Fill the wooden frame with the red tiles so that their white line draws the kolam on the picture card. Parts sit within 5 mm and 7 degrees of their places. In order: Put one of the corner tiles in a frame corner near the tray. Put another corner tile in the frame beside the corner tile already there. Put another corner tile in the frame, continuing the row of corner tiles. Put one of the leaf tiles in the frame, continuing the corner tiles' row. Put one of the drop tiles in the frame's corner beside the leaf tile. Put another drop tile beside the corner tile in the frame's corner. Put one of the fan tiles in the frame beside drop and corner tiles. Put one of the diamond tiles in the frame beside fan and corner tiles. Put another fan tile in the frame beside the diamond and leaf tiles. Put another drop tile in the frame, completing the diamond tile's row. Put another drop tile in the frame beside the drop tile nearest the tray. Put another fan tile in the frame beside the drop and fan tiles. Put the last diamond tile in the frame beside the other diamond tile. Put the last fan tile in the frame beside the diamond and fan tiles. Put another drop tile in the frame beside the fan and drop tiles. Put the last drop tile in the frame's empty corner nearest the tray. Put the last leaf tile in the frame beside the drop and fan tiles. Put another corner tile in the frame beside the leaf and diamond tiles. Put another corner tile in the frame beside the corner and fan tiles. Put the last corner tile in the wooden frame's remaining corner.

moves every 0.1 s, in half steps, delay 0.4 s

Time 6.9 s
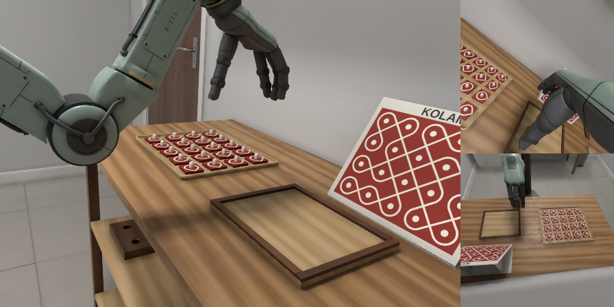C518 R506528434500600500585500552115t519487648i527625649m505626650r484626645e441541388

hold
Rm500498500
Ri497500500m500477498r500488501
Ri495500500m501448482r500451492
Ri493500499m502436455r502430465
Rm502455450r503442438
Rm502481466r503474446
Rm501496487
Rm500499493r500500492
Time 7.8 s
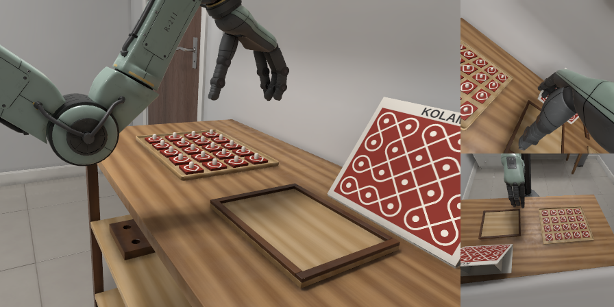C518 R506528434500600500585500552105t519487648i524625649m505597646r484606646e441541388

Ri500501500m500500494
R497506500t500503501i500497500
R493516502500498500500t500507501i500493500
R486528505500496500500t500510501i500491500
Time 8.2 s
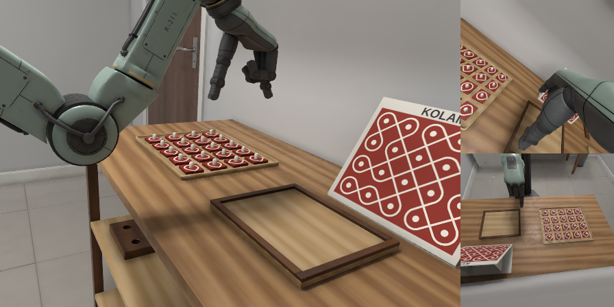C518 R506528434500600500585500552081t520487647i520621650m508553596r486548582e441541388

R481542509500496500500t500511500i500491500
R475556511500494500500t500510500i500490500
R469566515500492500500t500510500i500490498
R471566513500494500500t500510500i500489492
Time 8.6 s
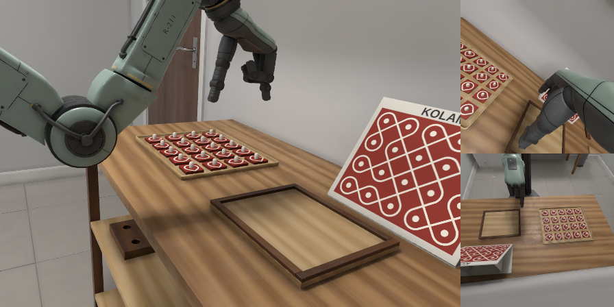C518 R506530434500600500585500553075t520490648i520617650m508553590r486548580e440542388

R475558511500494500500t500510495i501490486
R481542506t501511488i502491484
R488526503500498500500t501509484i502492489
R493514502t501507486i501491495
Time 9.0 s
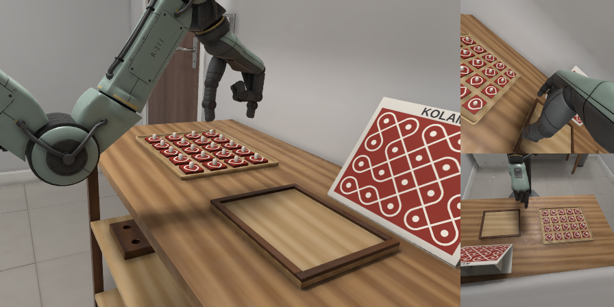C518 R500542437500600500582500557055t520504649i520603650m508553590r486548580e432550385

Rt501507491i501490499
Rt501509496i501490500
Rt501510499i501495500
Ri501494500
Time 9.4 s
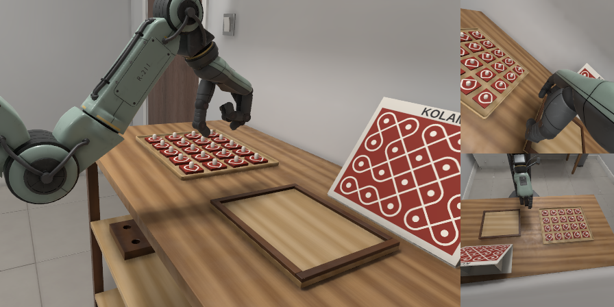C518 R496551438500600500581500559033t521519638i522589632m508553590r486548580e426556383

Rt500506500
Rt500507500 B502500501
Rt500500498i500496498m500500499r500500499 B510500507
Rt500497499i500500499m500500501 B523500516
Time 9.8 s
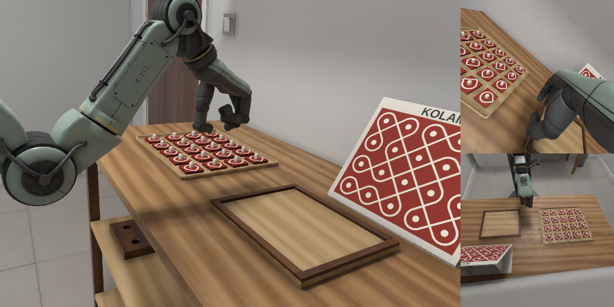C518 R496552439500600500581500559017t522529629i523578631m508552590r486548580e425556382

Rt500499500i500501500m500500501 B535501525
R505506506t500503501 B544501532
R501504506t500504500 B550502535
R499500502500498500500t500504498i500496498m500500499 B552502536
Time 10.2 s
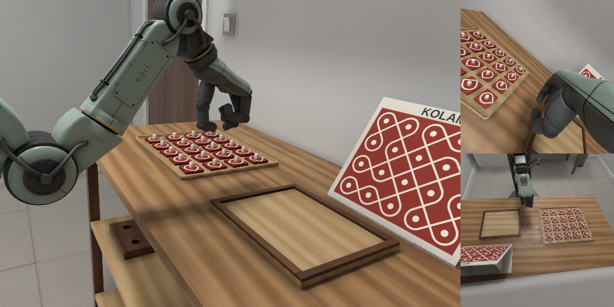C518 R496552440500600500580500560008t522536629i524574631m508552589r486548580e426556384

R499500501t501510495i502489495m500500496r500500497 B549502533
Rt500501500i500501500m500500499r500500501 B542501529
Rm500500501r500500501 B533501522
B521500515
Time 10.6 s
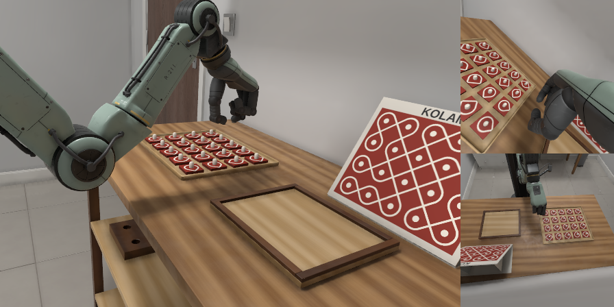C518 R501552463500600500574500567008t522536629i524574630m508552590r486548579e437556400

R499496496
Ri500500501
hold
hold
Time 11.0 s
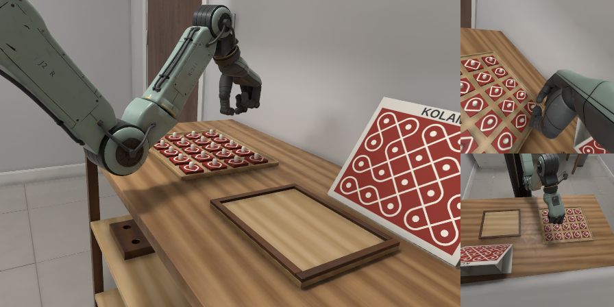C518 R505553487500600500567500574003t523540627i524572629m508552589r487548579e446556418

hold
hold
hold
hold
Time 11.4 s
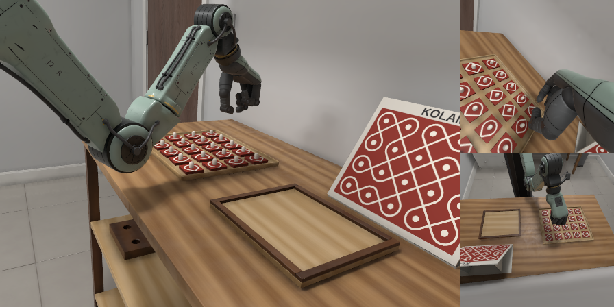C518 R505552488500600500567500575006t522538628i524574631m508552589r487548580e447556420

hold
hold
R500496500
R500482500e500484500
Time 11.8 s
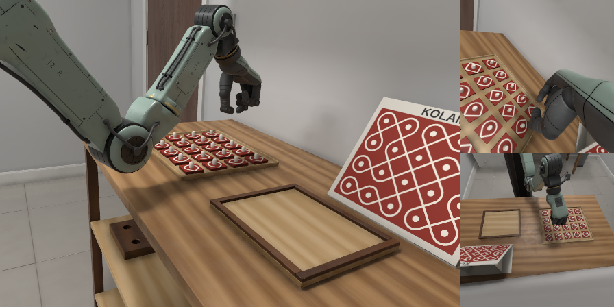C518 R505552489500600500567500575006t522538628i524574631m508552589r487548580e447556420

R500466500e500466500
R500454500e501456501
R499450499e503456503
R500452500e503456503
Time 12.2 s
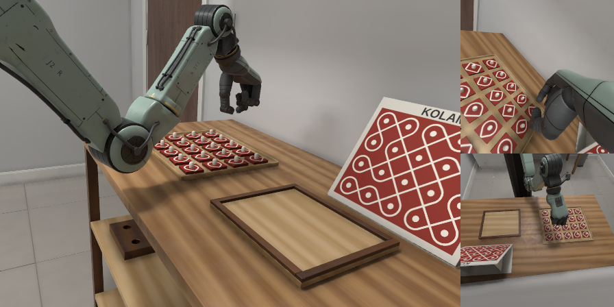C518 R505552489500600500567500575006t522538628i524574631m508552589r487548580e447556420

R500458500e501458501
R500462500e500460500
R500460500e500460500
R500460500e500460500
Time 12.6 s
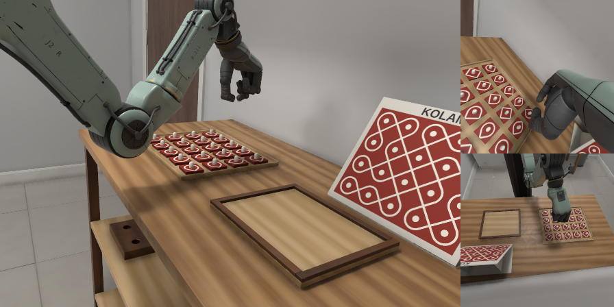C518 R505542489500600500567500575006t522538628i524574631m508552589r486548580e448547420

R500468500e497464497
R500484500e495474494
R500496500
hold
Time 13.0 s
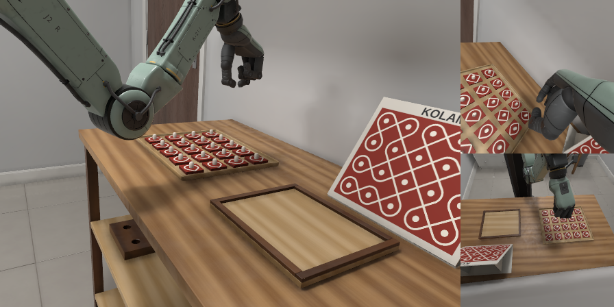C518 R505533489500600500567500575006t522538628i524574631m508552589r487548580e448538420

hold
hold
R499500501
R493510504
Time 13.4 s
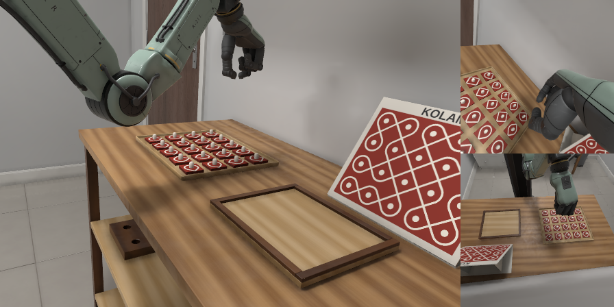C518 R505529489500600500567500575006t522538628i524574631m508552589r487548580e447533419

R486524505500502500500
R475542512
R465558515500504500500
R455574519500504500500
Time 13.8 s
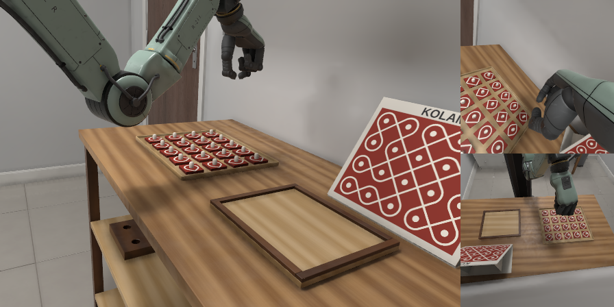C518 R505529489500600500567500575006t522538628i524574631m508552589r487548580e447533420

R451584523500504500500
R447590524500504500500
R445590526500504500500
R447590524501506499500
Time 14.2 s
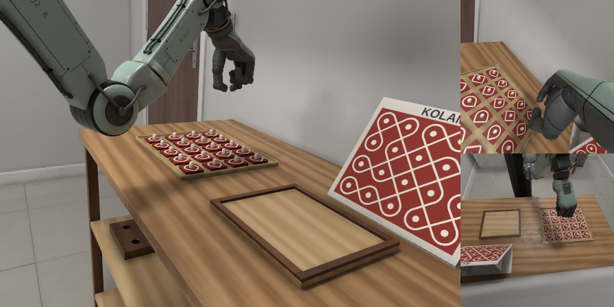C518 R499540492500600500568500573006t522538628i524574631m508552589r487548580e441537417

R448588523501506499500
R454576521
R464562517501502501500
R475544512
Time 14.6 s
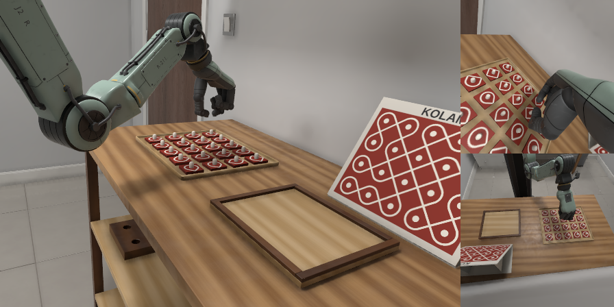C518 R487560497500600499571501571006t522538628i524574631m508552589r486548580e429544411

R484528506501502499500
R491512505501502499500
R496506501
hold
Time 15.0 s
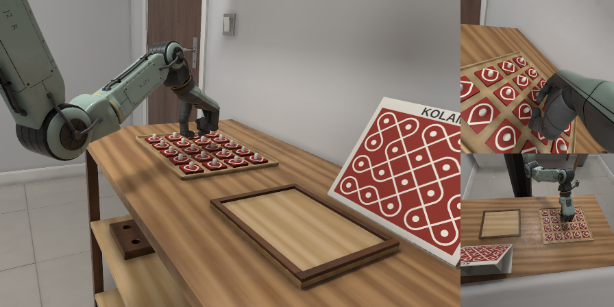C518 R478575502499600499573501569006t522538628i524574631m508552589r486548580e422547407

R500502500
hold
hold
hold
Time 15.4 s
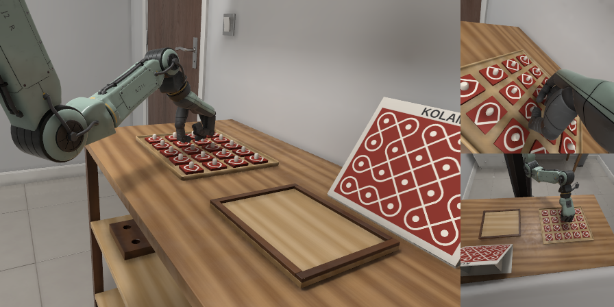C518 R476578502500600500573500568006t522538628i524574631m508552589r487548580e420548406

R499508499
R500516497
R500520497
R501520499
R500516500
R500510500
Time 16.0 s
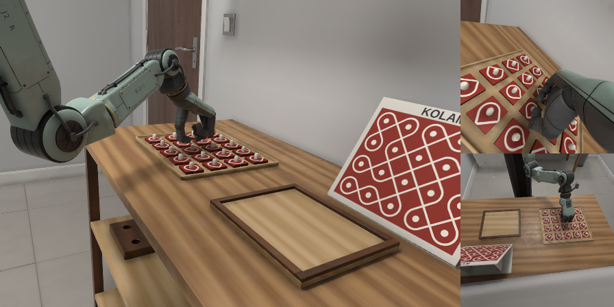C518 R476579502500600500573500568006t522538628i524574631m508552589r487548580e420548405

hold
hold
Rt500502500i500498500
Rt500505500i500495500
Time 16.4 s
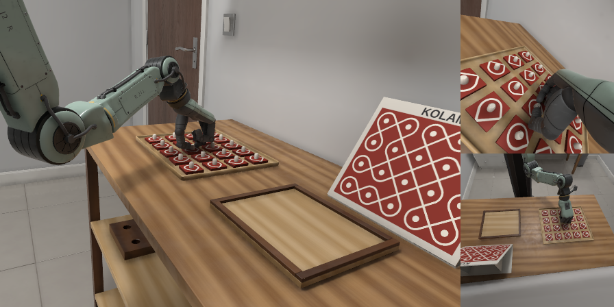C518 R476583502500600500573500568006t522538628i524574631m508552589r487548580e419548404

hold
Ri501495500
Rt500499500i500499500
Rt500501499i500498498m500500499r500500499
Rt501504498i501496497m500500496r500500496
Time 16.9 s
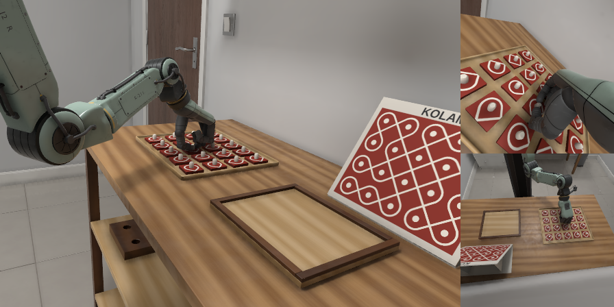C518 R476584502500600500573500568003t522540628i524572631m508552589r486548580e419548404

Rt501505497i501495497
Rt501505498i501495498m500500496r500500496
R500500500m500500496r500500497
Rm500500496r500500497
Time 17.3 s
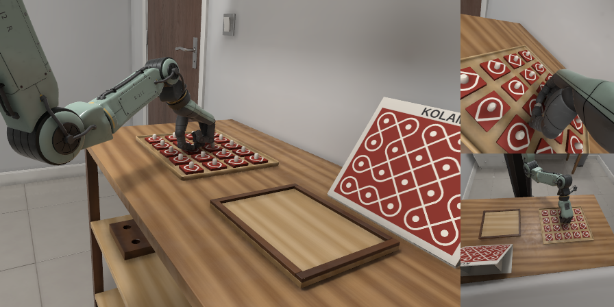C518 R476584502500600500573500568000t522541628i524569630m508552589r486548579e419548404

Rt500505498m500500496r500501497
Rm500500496r500501497
hold
R500492500i501495498m500500497r500501497
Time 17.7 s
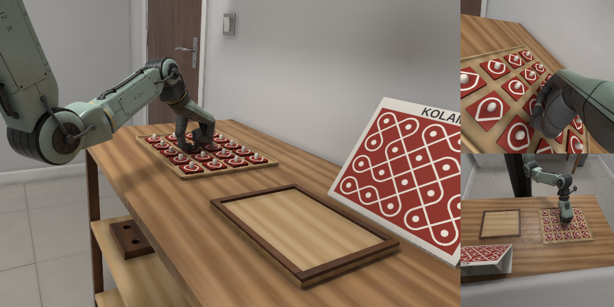C518 R476584502500600500573500568000t523542628i525569630m508553583r487548574e419548404

R500484500
R504472496m500501498r500501498
R510464488
R524458473m500501499r500501499
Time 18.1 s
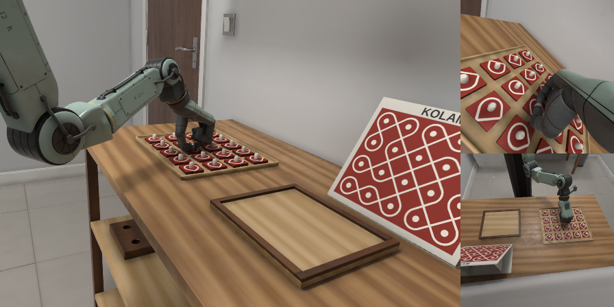C518 R476584502500600500573500568000t522542628i525569630m508553579r486549570e419548404

R539456456
R551460440499502501500
R560470429
R564480425
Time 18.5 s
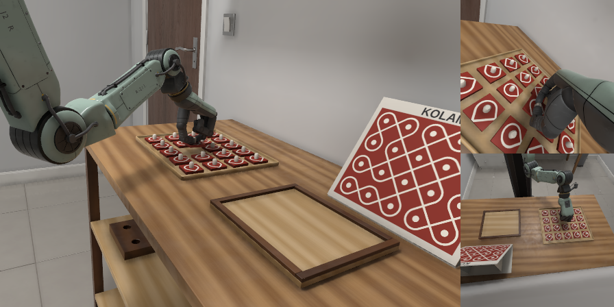C518 R478577500500600500573500568000t522542628i525568630m508554576r486551568e420548405

R566488424
R566494421
R564498422
R564502422
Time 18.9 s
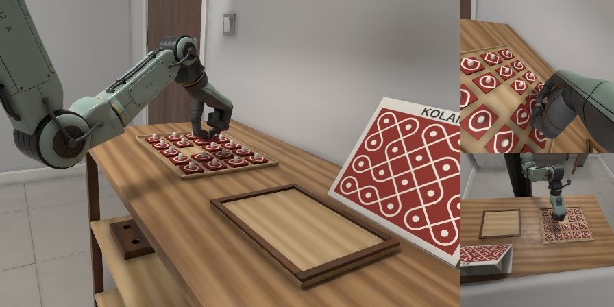C518 R489569486500600500574500567000t522542628i525568630m508554576r486551568e423549401

R564502422
R566504421
R566504421499498499500
R564504422
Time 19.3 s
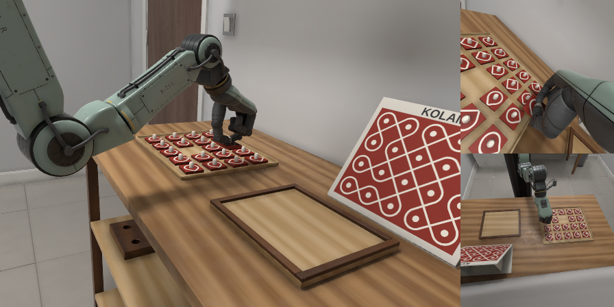C518 R504568469499600500574500568000t522543628i525568630m508554576r486551568e427549395

R564504422
R566508424500500500500
R564510425t502505499
R555514436
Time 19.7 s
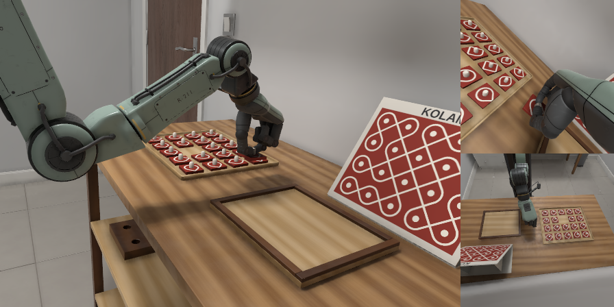C518 R518569452500600500573500568000t522543628i525568630m508554576r486551568e431549390

R543518450
R525520469
R513518485
R506512495
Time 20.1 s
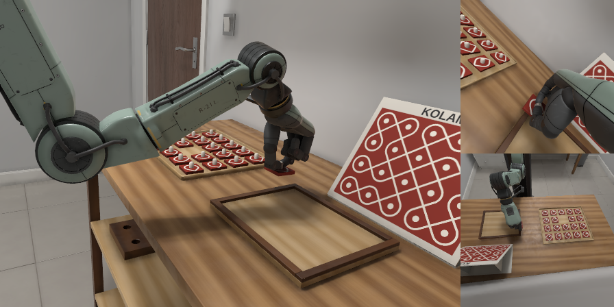C518 R532571435499600500573500568000t523543628i525569630m508554576r486551568e438547386

R500508497
hold
R500500500
hold
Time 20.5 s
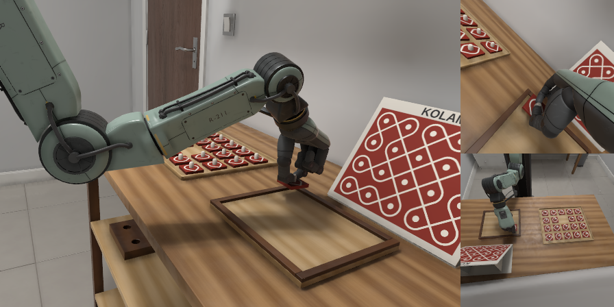C518 R538575429499600500573500568000t523543628i525569630m508554576r486551568e441546384

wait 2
R504510507502500493500
R507520510503500486500
R504524507
R501520504502500496500
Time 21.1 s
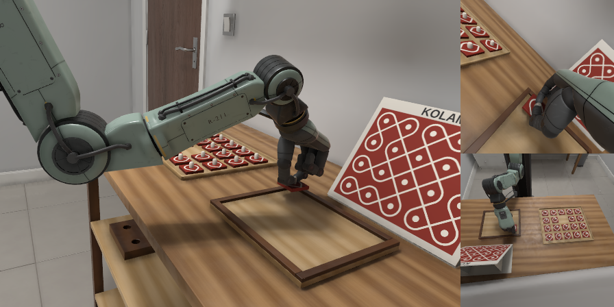C518 R538576429500600500573500568000t523543628i525569630m508554576r486551568e441547384

R500518503
R499512501
R501506504
R502502509
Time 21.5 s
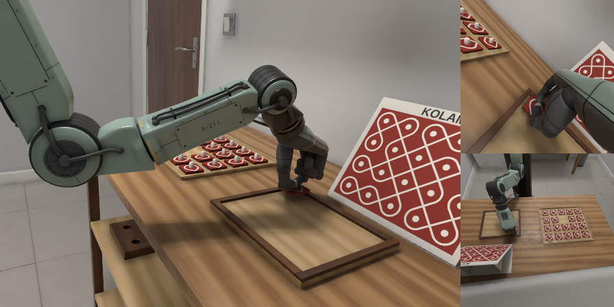C518 R539579430506600501573495568000t523543628i525569630m508554576r486551568e438548384

R502500509
hold
hold
R500502500t501504498i500496498
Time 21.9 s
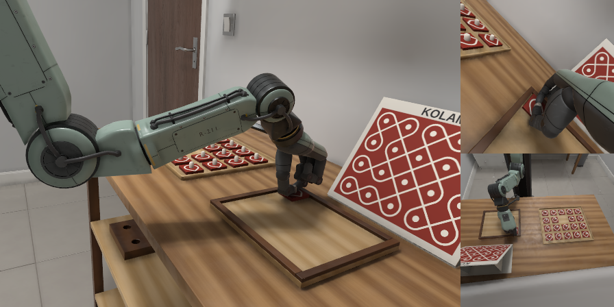C518 R539582431506600502573494568000t523543628i525569630m508554576r486551568e437548383

Rt500501499i500499499
Rt500499500i500501500
hold
Rt500499500i500501500
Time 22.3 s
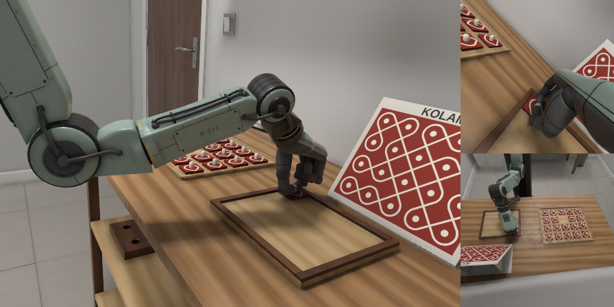C518 R539582432506600502573494568000t523542628i525568630m508554576r486551568e437548384

Rt500499500i500501500
Rt500497500i500503500
Rt500496500i500503500
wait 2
R500498500
R500492500t501499501
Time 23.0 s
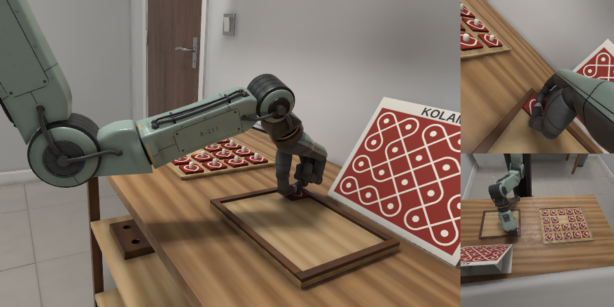C518 R539582432506600502573494568003t523540628i525571630m508554576r486551568e437548384

R499484501t500500501m500499503r500499502
R494472505499498501500t500502500i500501500m500499507r500499506
R487464512500496503500t499502500i499501500m500500507r500497508
R470464530498492504500m500500507r500498508
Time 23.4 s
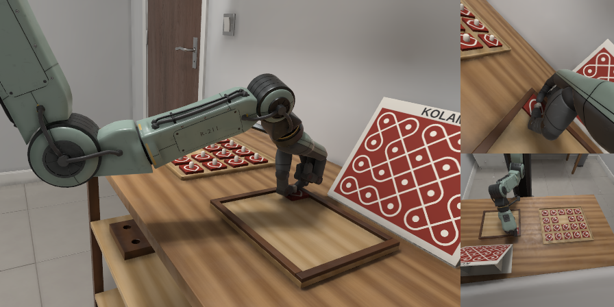C518 R539582432506600502573494568007t523537628i525573630m508554576r486551568e437548384

R451470547498486504500m500500506r500499506
R434480561498482504500m500499504
R422488569498478504500m500500503
R419494571498478504500m500500502r500500501
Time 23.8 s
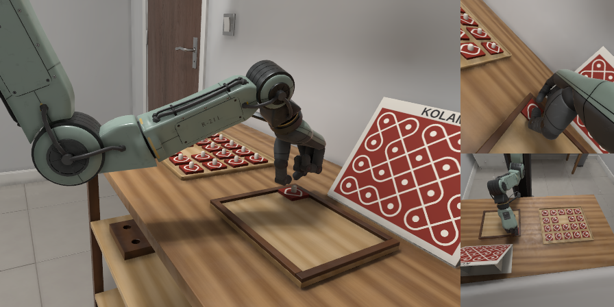C518 R537576434505600502571495570006t523538629i524574631m508553583r487549575e438548384

R419498571498478504500
R420500573500480503500
R419502571501480504500
R419500571501480504500
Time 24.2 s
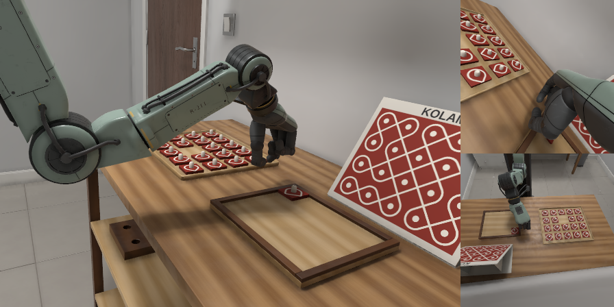C518 R522571448503600500561498579006t522539629i524574631m508552588r486548579e435548387

R419498571500480503500
R417498573501478501500
R417500573501478501500
R419500571501480501500
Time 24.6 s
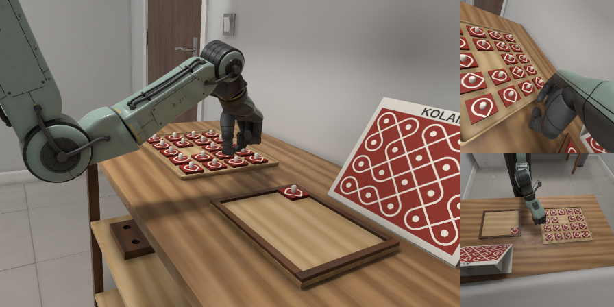C518 R504571463501600500548500588006t522538629i524574631m508552589r487548580e429550390

R419498571501480501500
R419500571501480501500
R419502571501480501500
R422506572501478501500
